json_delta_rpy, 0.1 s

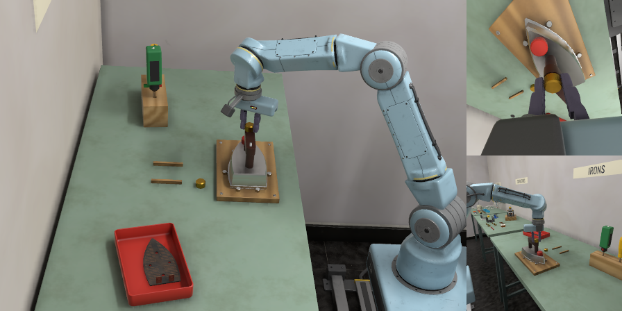R 534 -241 137, -1 0 -100, -93 38 0, 24. Base. Camera 665 1418 1165, -5 -83 -56, -100 2 6

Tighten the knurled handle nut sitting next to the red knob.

{"arm": {"position": {"x": -1.5, "y": -1.4, "z": 0.0}, "rotation": {"roll": -0.3, "pitch": -0.6, "yaw": -11.5}, "grip": 0.00}}
